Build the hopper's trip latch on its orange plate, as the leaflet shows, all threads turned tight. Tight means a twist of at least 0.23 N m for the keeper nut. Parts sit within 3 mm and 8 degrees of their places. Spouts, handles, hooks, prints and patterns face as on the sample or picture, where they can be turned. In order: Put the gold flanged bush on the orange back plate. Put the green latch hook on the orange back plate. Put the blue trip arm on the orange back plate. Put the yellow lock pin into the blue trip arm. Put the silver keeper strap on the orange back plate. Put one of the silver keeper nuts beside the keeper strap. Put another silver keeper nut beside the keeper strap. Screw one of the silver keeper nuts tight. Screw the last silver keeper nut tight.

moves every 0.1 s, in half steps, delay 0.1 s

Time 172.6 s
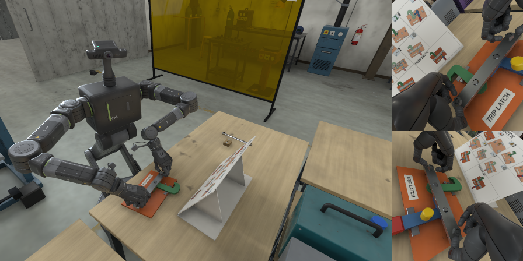C534 R448696392500600500591500542013t517527607i517567608m506543574r490540566l479539560e353639396 L468696438500600500417500556013t517473606i517433608m506457574r490459566l479461559e496630512

R500500506500408500500t500505500i500495500 L497498503500410500500t500495500i500505500
R503498505499416499500i500495500 L499500504500416500500e455522449
R503498505499436499500i501494500 L499498504500436500500i500505500e461504457
R502496504499460501500t500502500i501494500 L499498504501462499500i500505500e475488475
R497496503499488501500t500497500i501494500 L499498504501488499500t500504500i501505500
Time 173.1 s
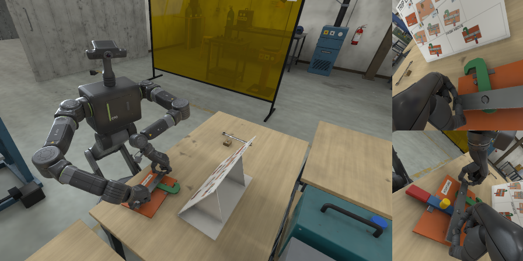C534 R449696393500600501546499589006t517531607i518561609m506543574r490540566l479539560e370643398 L467696438500600500400500494006t517468606i518438608m506457574r490459566l479461559e486633500

R497496503499510501500t500499499i500498499 L500496503500510500500t500502499i500501499
R497498500500536500500t501504497i501496496m500500498r500500498l500500498 L500498503499536501500t501499499i501503498m500500499r500500499l500500499e518484516
R499498499500562500500t501507497i501493495m500500497r500500497l501500497 L499498501500562500500t501494497i501505496m500500497r500500497l500500497
R496498499500582500500m500500497 L499498501500580500500t501493497i501507496l501500497
R496498499499592499500t500506498i501491496m500500497r500500497l501501497e420478493 L500496500500592500500t500493498i501508497m500500497r500500497
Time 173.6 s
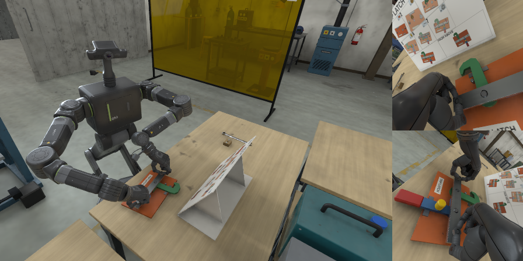C534 R449696393500600500577500564005t518532606i518560608m506544572r490540564l479539557e359643396 L467696438500600500406500534005t518468605i518439607m506456572r490460563l479461557e492628507

R496498502499592499500m500500497r500500497 L501498501499590501500m500500497r500500497l501499497
R496498502500582500500m500500497l500500498 L501498501499580501500i502509496m500500497
R496498502500576500500m500500497r500500497l500500498e469472499 L500498503500574500500t501493497m500500497r500500497
R497498503500572500500 L499500501500572500500m500500497r500500497l500500498
R496498504501570499500i502491495m500500497r500500497l500501498e493474499 L499500501499570501500
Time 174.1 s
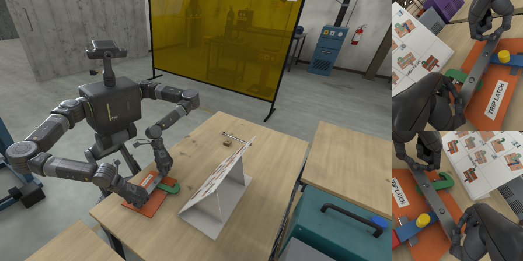C534 R448696392499600500600501494004t518532606i518560609m507544567r491540560l479540554e347635396 L468696438500600501455499589005t518468606i519440608m506456567r491460559l479460554e502626522

R496498504501568499500 L499500501499568501500m500500497r499499497l500500498
R496498504500568500500m500500497r499501498l500501498 L499500501500568500500
R499498504499566499500 L499500501500566500500e507486519
R499498504499564499500 L499500501500562500500m500499498r500499499l500499499
R499498504500562500500i501490495m500501499r500501499l500501499 L499500501499560499500
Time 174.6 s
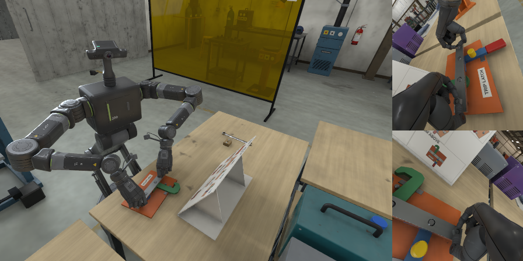C534 R447696392500600500578500438004t518532606i518560609m507544564r490541557l479541552e350634396 L468696438500600501514499599005t518468606i519440608m506456564r490459557l479460552e505624529

R499498504500562500500 L499500501497562500500
R499498504500562500500e550500501 L497498500499562501500r500498499l500499500e503554500
R499498504500562500500i502491495m500501499r500502499 L497498500500564500500e498580493
R499498504499564501500 L497498500499566499500e491586486
R500498506500578500500 L497500500499580499500e477580466
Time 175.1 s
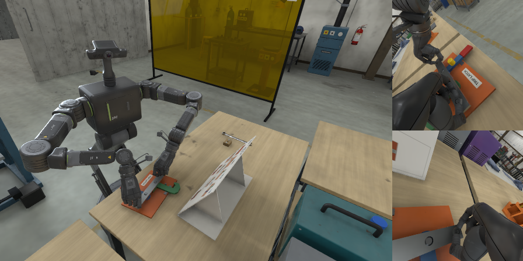C534 R447696393500600500530500405005t518532606i518560609m507545563r490543556l478542551e363635396 L467696438500600500566500575005t518468606i519440608m506455563r490457556l478458551e505638528

R500498506500594500500 L497500500500596500500
R500500506501594501500 L497500503501596501500
R500500506501582501500e572498522 L497500503500586500500
R500500506500558500500e555476517 L497498503500560500500
R502498504500536500500e533474511 L497498503500536500500
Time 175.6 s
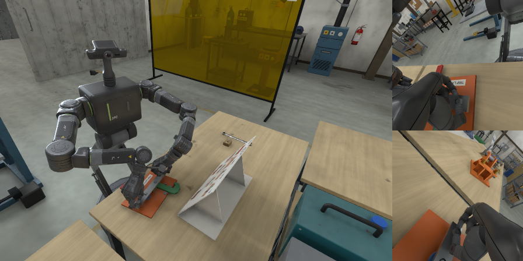C534 R447696393501600500457500410005t517532606i518560609m507545562r490543556l478542551e381635401 L467696438500600500600500509005t518468606i519440608m506455563r490457556l478458551e495645513

R500498503501516501500 L497498503501518499500
hold
R500498503500500500500
hold
hold
R502498504500490500500i501492496 L500498503500490500500t500494497i501507496
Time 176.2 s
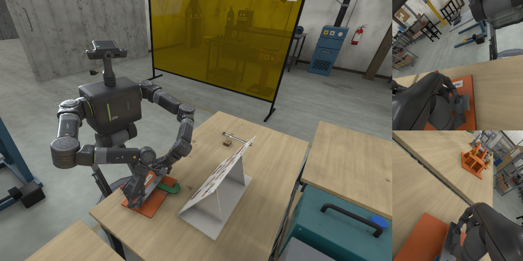C534 R447696393500600500451500413005t517532606i518560609m507545562r490543556l478542551e383634402 L467696438500600500600500501005t518468606i519440608m506455563r490457556l478458551e494645510

R502498504500478500500t500502499i500497499 L500500503500478500500t500498499i500503499
R501498501500454500500t500499500i500501500 L500500503500454500500t500501500i500499500
R501498501500430500500e451482483 L500500503500432500500t500502500e536500559
R500498500500412500500t499497501i500502500 L502500504500412500500t500503500i500498500
R499498499500404500500t500497500i500502499 L502496504500404500500t501503501i500497500e539474570
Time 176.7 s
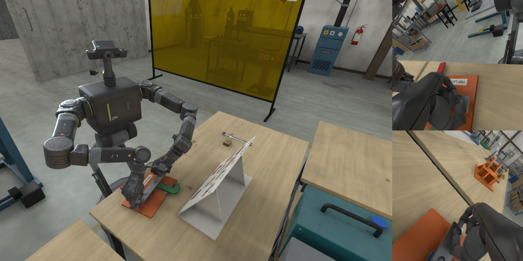C534 R447696393500600500490500401007t518531606i518562609m507545562r490543556l478542551e373630398 L467696438500600500591500541007t518469606i519439608m506455563r490457556l478458551e501645523

R497498500500410500500t500494501i500505499m500500501r500499501l500500501 L500496503500410500500t500505501i499494499m500500501r500501501l500500501
R500496500500422500500t500495500i500505499m500499505r500498504l501498503e433492491 L500496503499422499500t500503500m500501505r500502504l501502503e520458534
R500498500500430500500t500498500i500503500m500498507l501498505 L500500503500430500500t499501499m500502507r500501503l501503504e513454522
R501498499501432499500t500501499m500498507r500499507l500499503 L500498503499432501500i499499500m500501507r500502506l500501503
R500498500501432499500m500500506r500499505l500499502 L500496503499432501500m500500506r500501504l500500502e501468501
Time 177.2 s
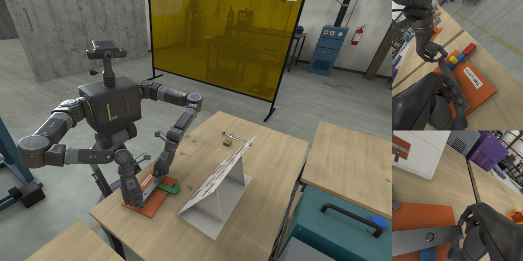C534 R447696393499600500561500421015t518526607i518567608m507544568r490541560l479540555e355629396 L468696438501600501539499592014t518473606i518433607m506457569r490458559l479461554e506634531

R500498500500430500500m500500505r500500504l500500502e465488501 L500498503500430500500i500501500r500500504l500500502
R501498501500432500500i500499499r500500502 L500498503500432500500m500500503r500500503
R501496501501434499500r500500502l500500502 L500498503500432500500l500500502
R500498503500438500500l500500502 L501498501500434500500m500500501r500500502
R501498501499438499500 L500496500500436500500r500500502l500500502
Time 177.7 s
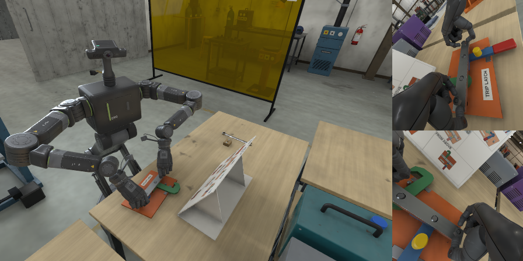C534 R448696393499600501596501472013t518527606i518566607m506543574r490541565l478540557e349627396 L468696438500600501477499597013t517473606i518433607m506457574r490459565l478461557e504634527

R501498501499436499500 L500498503500436500500e481506459
R501498501500434500500l501500501 L499498504500436500500
R502496504500434500500e517550499 L499498504500436500500l501500501
R503496505500424500500e530570503 L500498503500426500500
R500500506500412500500e554566505 L499498501501412499500
